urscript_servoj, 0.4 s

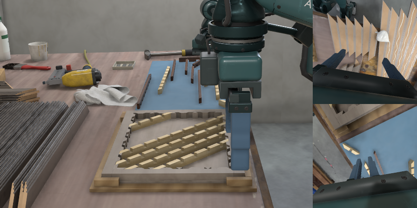R joints 95 97 -99 104 -92 86 -72, 331 -522 100, 0 0 -100, 98 -19 0, 20. L joints 1 97 22 114 106 -108 27, 328 420 266, 0 -1 -100, 1 100 -1, 110. Torso joints 359. Base. Camera 377 1043 516, 8 -95 -30, -100 -7 -4
servoj([1.6536, 1.6976, -1.7199, 1.8201, -1.5993, 1.5056, -1.2540]) # right
rq_move(208) # right
servoj([0.0151, 1.6845, 0.3918, 1.9878, 1.8575, -1.8835, 0.4777]) # left
rq_move(0) # left
set_torso([0.359])
set_base([0.000, 0.000, 0.0000])

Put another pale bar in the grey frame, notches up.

servoj([1.7189, 1.7333, -1.7729, 1.5174, -1.5974, 1.5067, -1.7428]) # right
servoj([0.0150, 1.6837, 0.3914, 1.9882, 1.8565, -1.8835, 0.4776]) # left
set_base([0.000, 0.000, -0.0001])
